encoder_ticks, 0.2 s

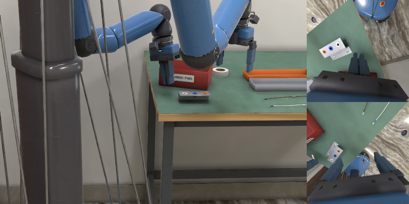R joints -19 21 96 0 -114 -172, 528 -64 953, 4 1 -100, 19 -98 -1, 94. L joints -2 3 100 12 -102 17, 461 158 857, 3 -21 -98, -22 95 -21, 7. Torso joints 731. Camera -748 -989 1416, 66 66 -36, 72 -70 3
1836,2283,3135,2048,751,86,94,2027,2087,3190,2186,891,2244,7,731

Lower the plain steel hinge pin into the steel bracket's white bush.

1835,2283,3136,2048,751,86,94,2077,2092,3180,2332,868,2379,0,731
